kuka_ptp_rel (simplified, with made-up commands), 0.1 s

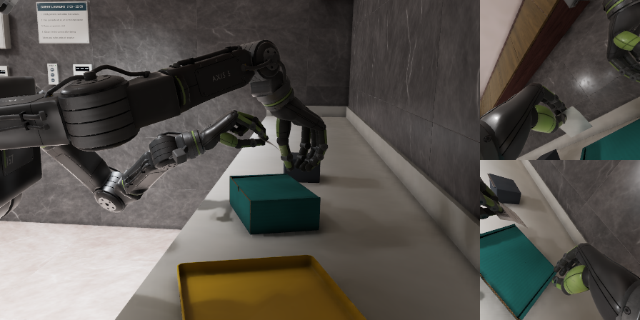R joints 97 24 -81 65 83 -66 18, 652 -90 136, -1 7 -100, 91 42 2, 7, tips 15 35 124, 21 58 126, 4 58 126, -12 58 122, -28 60 110. L joints 36 18 -41 111 -45 -55 63, 608 99 156, 94 4 -34, -34 -3 -94, 0, tips 15 -41 123, 23 -52 125, 6 -52 125, -10 -43 55, -22 -42 51. Torso joints 287. Base. Camera 472 -983 319, 8 98 -19, 100 -8 1

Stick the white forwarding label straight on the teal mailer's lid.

R: GRIP(7.3)
L: PTP_REL {A1 1.52, A2 -2.64, A3 -3.40, A4 -1.56, A5 -2.64, A6 -3.59, A7 0.52}
L: GRIP(0.1)
